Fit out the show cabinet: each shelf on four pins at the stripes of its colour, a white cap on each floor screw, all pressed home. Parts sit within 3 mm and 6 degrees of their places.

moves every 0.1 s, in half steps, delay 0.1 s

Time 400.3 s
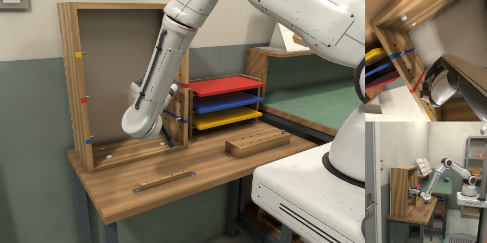C520 R491559505558464573433529568000t525553655i526579657m509562600r486558589l470557580e520480410

hold
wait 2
R504498502
hold
hold
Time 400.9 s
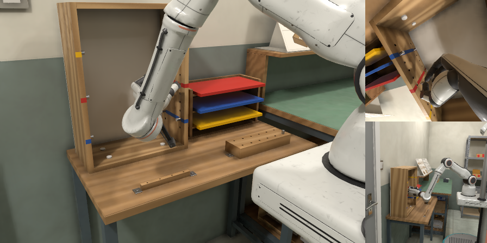C520 R491559505558464573433529568000t525553655i526579657m509562600r486558589l470557580e520480410

hold
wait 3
R509500504502512496500
R514500508502522494500
R508500506502518496500
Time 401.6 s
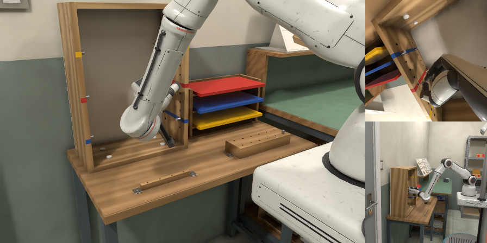C520 R493560505562462569438530572000t525553655i526579657m509562600r486558589l470557580e520481411

R504498500503506499500
hold
hold
hold
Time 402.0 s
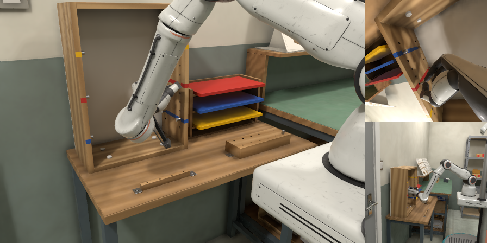C520 R493560506565461565442530576000t525553655i526579657m509562600r486558589l470557580e518484412

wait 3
Rt500505497i501496498
R504498502t500509495i501492496m500500498r500501497l501500498
R506498502t501513493i502488494m500500496r500501496l501501497
R509498504m500500496l501501497
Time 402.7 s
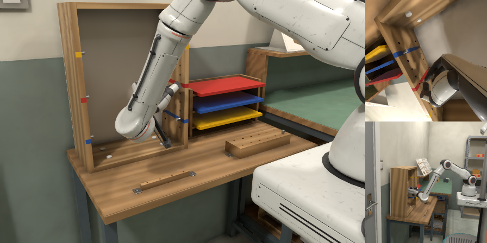C520 R493560506565461565442530576000t524553654i526580657m509562599r486558588l470557579e518484412

R513498506t502511495i502489495m500500496r500501496l500501497
R515498506t501507496i501493496m500500496r500501496l500501497
R514498504t501506497i501493497m500500496r500501496l500501497
R515498504t501508496i501492496m500501496r500501496l500501497
